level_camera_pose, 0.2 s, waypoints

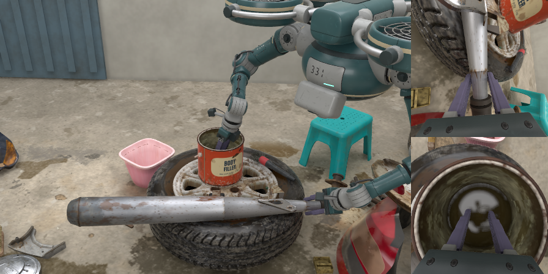R 47 881 1392, -26 95 18, 58 0 82, 39. L 341 949 1172, -45 66 61, -5 -70 72, 35. Camera 1137, 0 50 87, 100 0 0
R512720598474595518558500582039 L585737543455566561495430572035

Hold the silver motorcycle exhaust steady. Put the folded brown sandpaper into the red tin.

R512716598474595518558500582055 L586737543455566561495430572000
